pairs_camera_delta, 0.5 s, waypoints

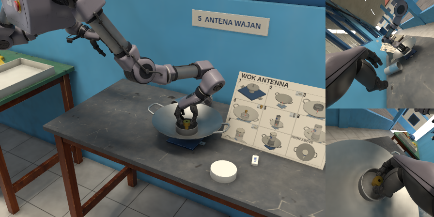R 102 58 1487, 2 87 49, -97 -11 23, 30, tips 15 24 124, 22 69 126, 5 69 125, -13 69 122, -33 71 110. L -266 -275 1687, 56 75 36, -72 23 65, 49, tips 15 -15 124, 23 -79 125, 5 -79 125, -14 -79 122, -35 -80 109. Base. Camera 1642, -2 -87 -49

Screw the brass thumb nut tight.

R: position x=+0 y=+1 z=+0 rotation rx=+0.0 ry=+1.8 rz=+1.0 grip=-6 thumb thumb_x=+0 thumb_y=-1 thumb_z=+0 index index_x=+0 index_y=-4 index_z=-1 middle middle_x=+0 middle_y=-8 middle_z=+0 ring ring_x=+1 ring_y=-11 ring_z=+0 little little_x=+2 little_y=-10 little_z=+0 | L: position x=+0 y=+0 z=+0 grip=+1 thumb thumb_x=+0 thumb_y=+0 thumb_z=+0 ring ring_x=+0 ring_y=+0 ring_z=+0 little little_x=+0 little_y=+0 little_z=+0 | base forward=+0 left=+0 turn_left=+0.0
